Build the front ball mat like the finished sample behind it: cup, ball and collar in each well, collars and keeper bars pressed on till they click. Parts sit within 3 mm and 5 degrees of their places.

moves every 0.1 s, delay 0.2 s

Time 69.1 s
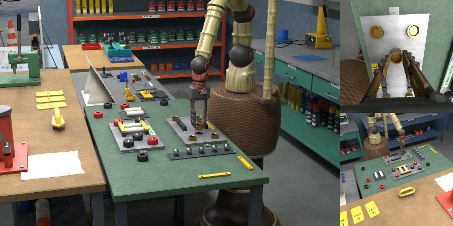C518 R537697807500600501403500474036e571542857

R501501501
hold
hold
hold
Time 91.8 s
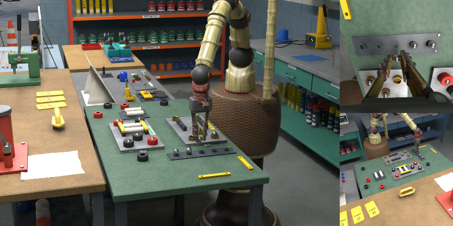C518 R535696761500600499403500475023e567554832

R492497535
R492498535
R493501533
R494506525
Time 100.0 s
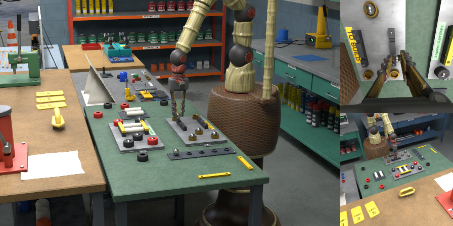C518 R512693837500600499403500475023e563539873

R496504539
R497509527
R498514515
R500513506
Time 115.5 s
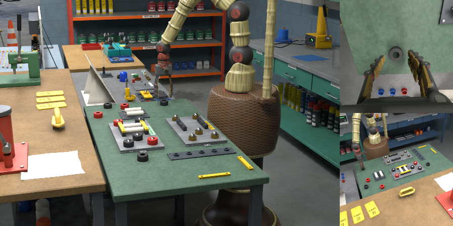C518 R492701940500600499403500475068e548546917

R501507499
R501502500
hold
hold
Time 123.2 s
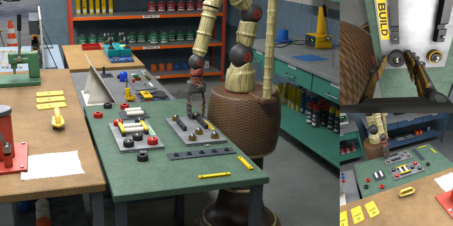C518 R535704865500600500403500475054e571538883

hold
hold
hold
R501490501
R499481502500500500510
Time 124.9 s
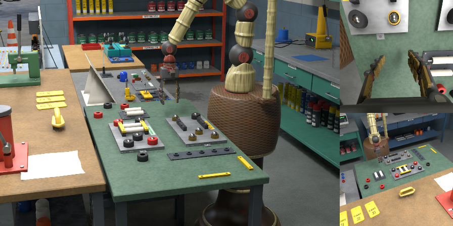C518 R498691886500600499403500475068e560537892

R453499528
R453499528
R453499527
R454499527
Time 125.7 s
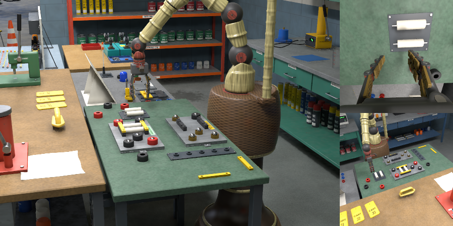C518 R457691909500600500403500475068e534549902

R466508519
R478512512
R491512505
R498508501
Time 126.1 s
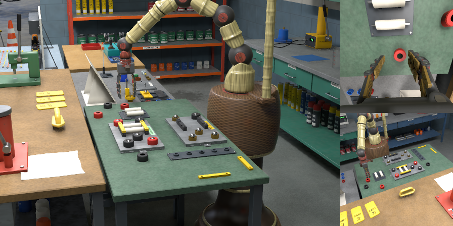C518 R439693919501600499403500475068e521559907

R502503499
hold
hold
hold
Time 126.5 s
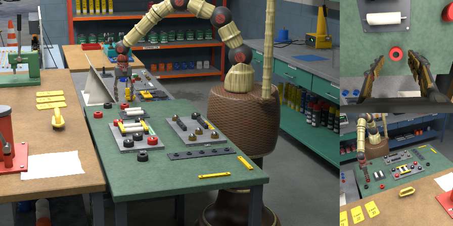C518 R436698921500600500403500475068e518562908

hold
hold
R501498498
R502498497
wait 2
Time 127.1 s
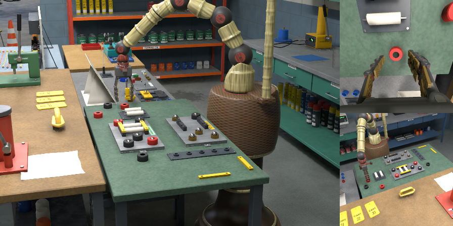C518 R436698921500600500403500475068e518562908

hold
R501504501
R501511502
R501518502
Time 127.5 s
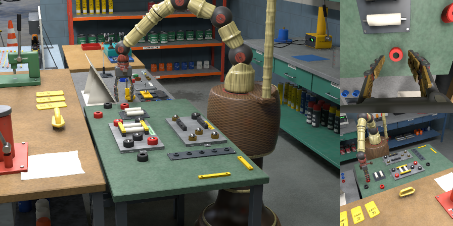C518 R436698920500600500403500475068e518562908

R501521501500500500486
R502517500
R502508499
R502501499
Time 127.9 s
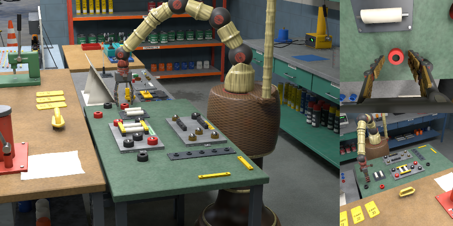C518 R436705921500600500403500475068e515566909

R502499499
hold
R501498500500500500484
hold
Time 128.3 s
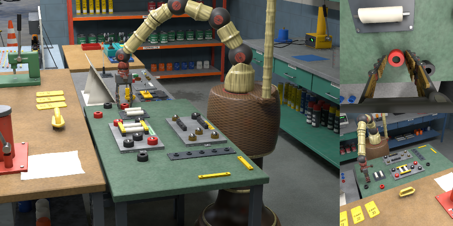C518 R436708921500600500403500475054e514568909

R501498499
hold
hold
hold
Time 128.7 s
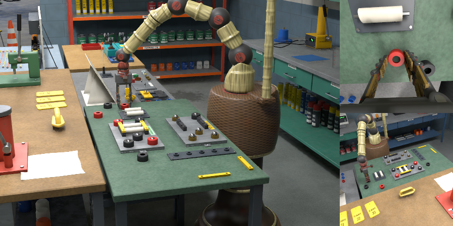C518 R436708921500600500403500475046e514568909

hold
hold
R501490500
R502480499
R505468497
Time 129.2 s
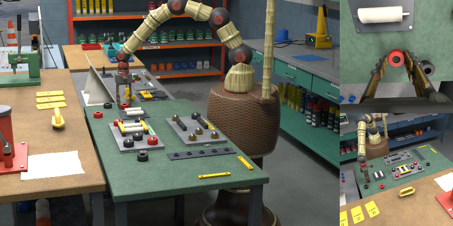C518 R436708921500600500403500475046e514568909

R511463492
R521467481
R532476471
R539486466
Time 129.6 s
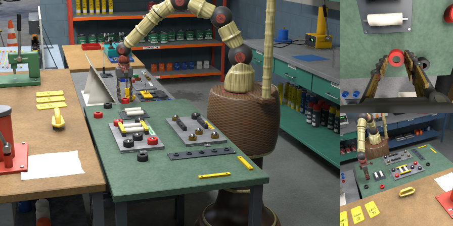C518 R438697920499600500403499475046e520561908

R540492465
R542498465
R540498464
R541499464
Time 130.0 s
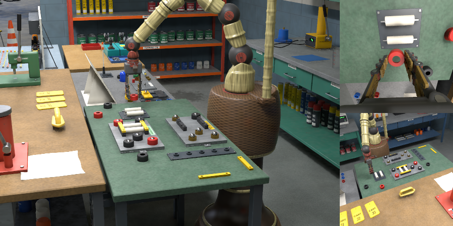C518 R451690908499600500403499475046e532550901

R541498464
R542499465
R541498465
R541499465
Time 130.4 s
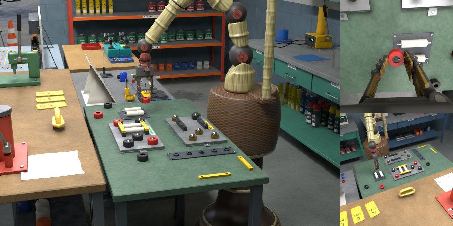C518 R470690891499600500403499475046e543544894

R540499465
R540499465
R540499465
R541501465
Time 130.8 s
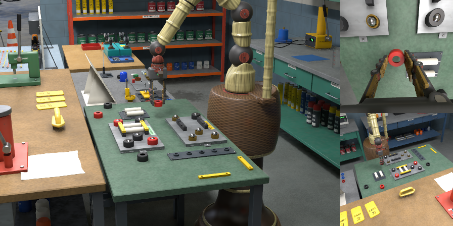C518 R487690876499600500403499475046e553540888

R539504467
R529510476
R517515486
R507515494
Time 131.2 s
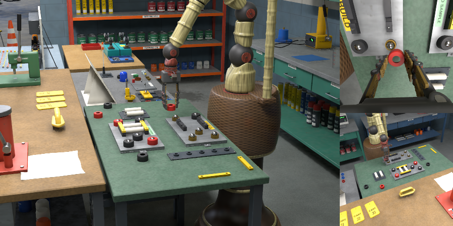C518 R504691861499600500403499475046e563537883

R501510499
R501505501500500500500
hold
R501499501
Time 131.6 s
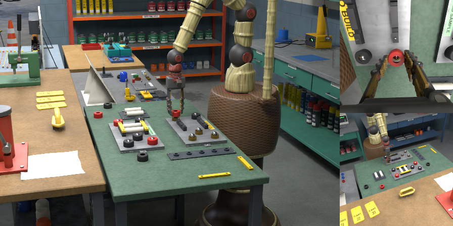C518 R509697857500600500403500475046e560539880

hold
hold
hold
hold
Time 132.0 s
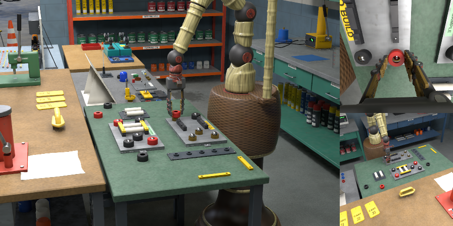C518 R509698857500600500403500475046e560540879

R500499503
hold
hold
hold
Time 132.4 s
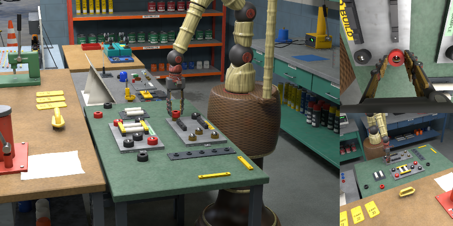C518 R509698857500600500403500475046e560540880

R501499501
R501501501
R501503501
R500504501
R500504501
R501503501
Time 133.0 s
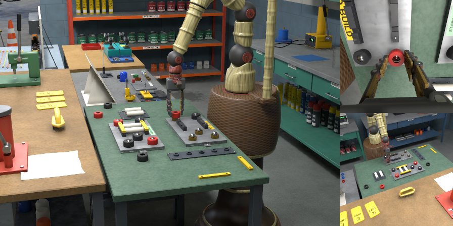C518 R509699858500600500403500475046e559540879

R501504501
R501504501
R500504502
R500503502
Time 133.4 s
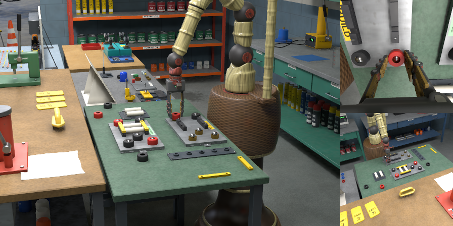C518 R509701858500600500403500475046e557542879

R501503501
R501504501
R501505501
R501507501
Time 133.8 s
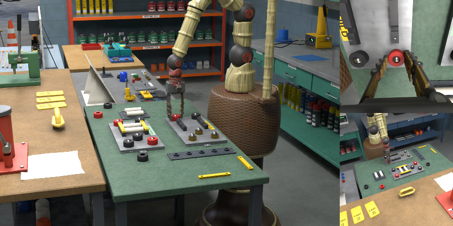C518 R509703858500600500403500475046e556543878

R502508501
hold
R501507501
hold
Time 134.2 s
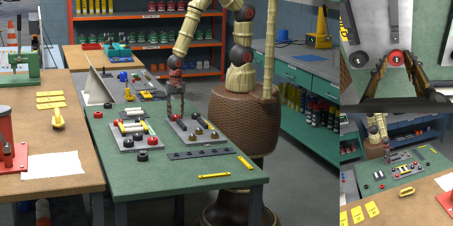C518 R509704858500600500403500475046e555543878

hold
R501503501
R501500501500500500512
R501499501
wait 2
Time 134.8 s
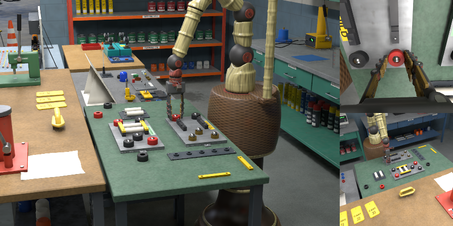C518 R509704858500600500403500475046e555543878

hold
hold
hold
hold
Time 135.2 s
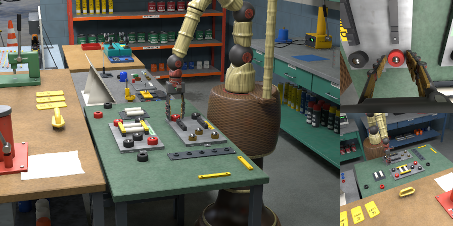C518 R509704858500600500403500475058e555543878

hold
R500490501
R499481502500500500510
R492473508
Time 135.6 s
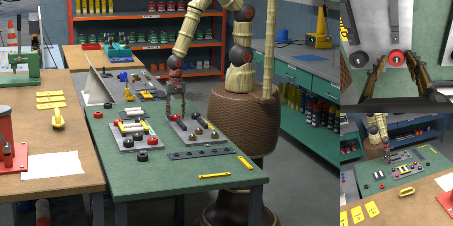C518 R509704858500600500403500475058e555543878

R483471515
R469478523
R458487529
R454495532
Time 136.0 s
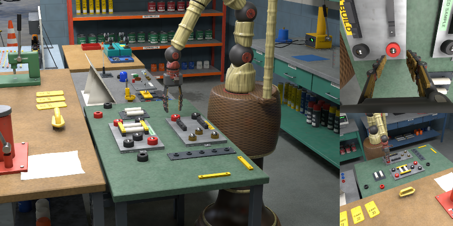C518 R504693862500600500403500475061e561538882

R454498532
R456499533
R456498534
R455498533
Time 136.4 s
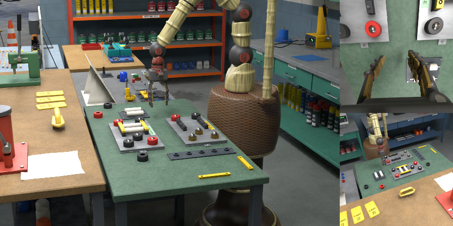C518 R486691873501600499403500475068e551541887

R454499533
R454500533
R454499533
R455499532
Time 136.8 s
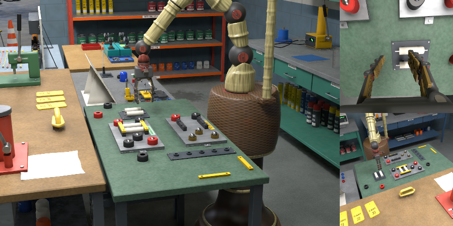C518 R464691888501600500403501475068e539546892

R455499532
R456499532
R455499531
R455499531
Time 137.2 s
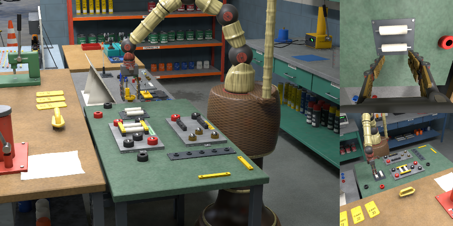C518 R445691902501600500403501475068e527553898

R455499531
R455500531
R457503530
R467508523
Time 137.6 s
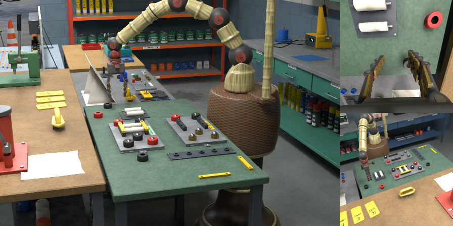C518 R425691916501600500403501475068e515564905

R479512515
R492512506
R499508501
R501503499
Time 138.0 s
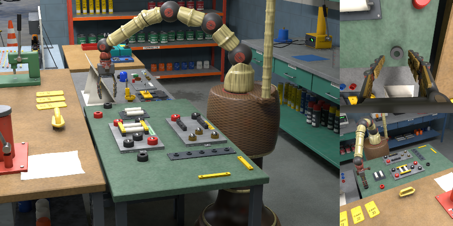C518 R412695925501600500403501475068e505576910

hold
R501499499
hold
hold
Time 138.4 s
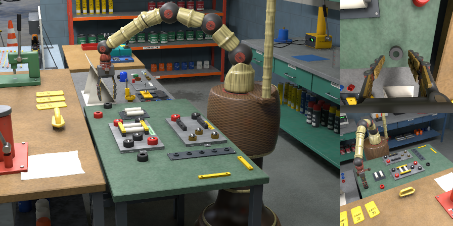C518 R412698925500600500403500475068e504578911

hold
R502497498
R503497497
hold
hold
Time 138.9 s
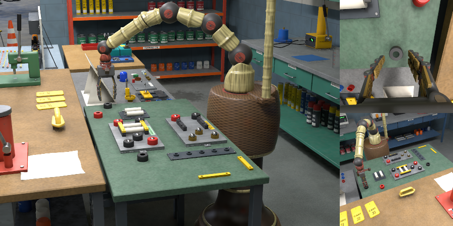C518 R412698925500600500403500475068e504578911

hold
R501504500
R501510500
R501517500
R501520500500500500486
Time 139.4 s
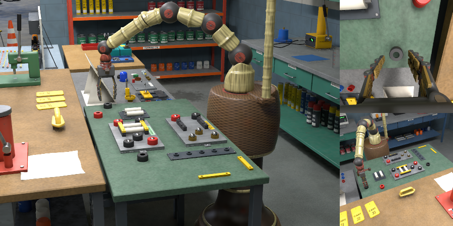C518 R412698924500600500403500475068e504578910

R502516500
R502508499
R502502499
hold
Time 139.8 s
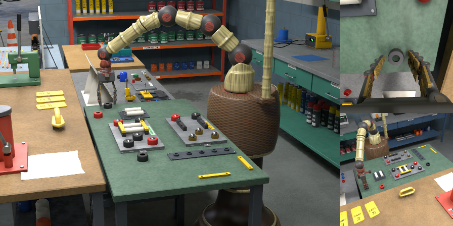C518 R412707925500600500403500475068e502583911

hold
R501498500500500500484
hold
hold
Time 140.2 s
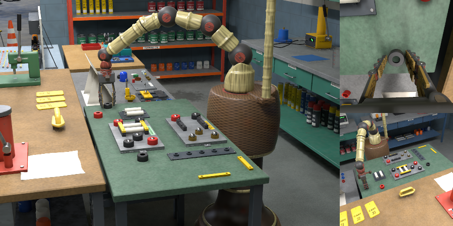C518 R412708925500600500403500475054e502583911

hold
hold
hold
hold
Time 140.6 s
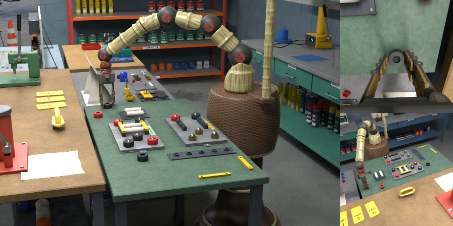C518 R412708925500600500403500475046e502583911

hold
R502489499
R502479498
R505467495
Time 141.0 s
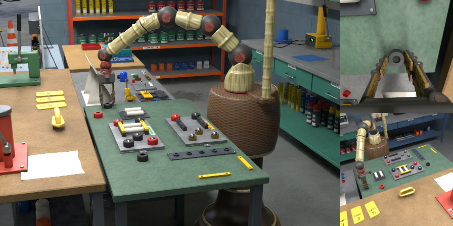C518 R412707925500600500403500475046e502583911

R512463490
R523467480
R534477469
R539487463
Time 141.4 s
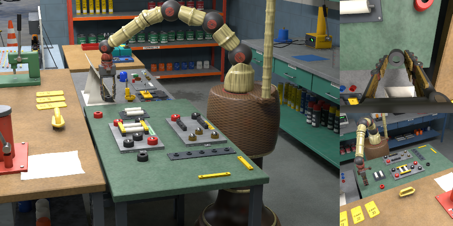C518 R415695922500600500403500475046e506575909

R540493461
R541497462
R541498462
R542498462
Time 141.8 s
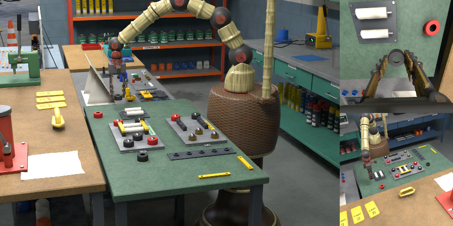C518 R431690906499600501403500475046e517562902

R542498462
R541498461
R541499461
R541499462
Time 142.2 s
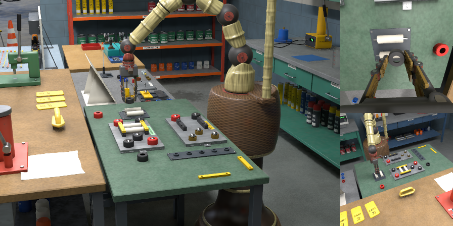C518 R449690890500600501403500475046e528553894

R541499462
R541498462
R541498463
R541498463
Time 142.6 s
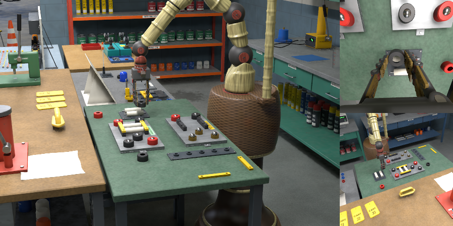C518 R466690874500600501403500475046e538547887

R541498463
R540499462
R540499462
R540499463
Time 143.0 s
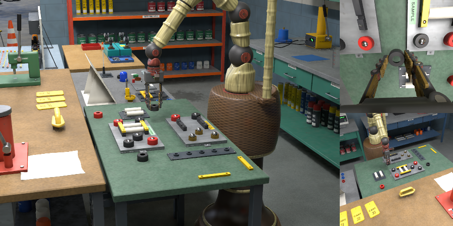C518 R483690858500600501403500475046e549542881

R540498463
R540498463
R541499463
R540499463499500500500
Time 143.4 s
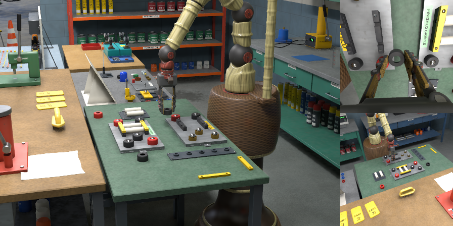C518 R500690841500600501403500475046e558540875

R540498462
R540498462
R540499462
R540500463
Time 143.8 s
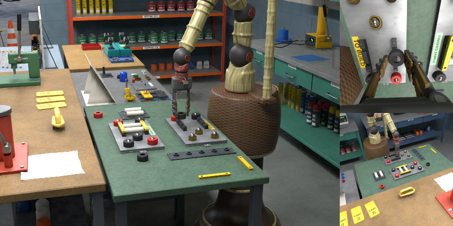C518 R518690825499600501403499475046e566538869

R538503464
R529509473
R518515483
R508514493
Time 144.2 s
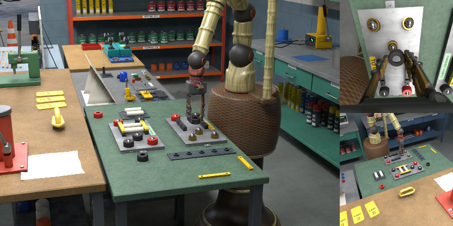C518 R534692810499600501403499475046e572539863

R502510498
R500504500
R500501501
hold
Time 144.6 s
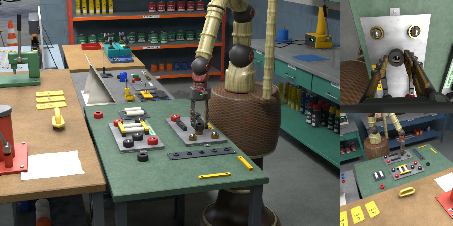C518 R537698807500600500403500475046e571542857

hold
hold
R500499501
hold
R500499502
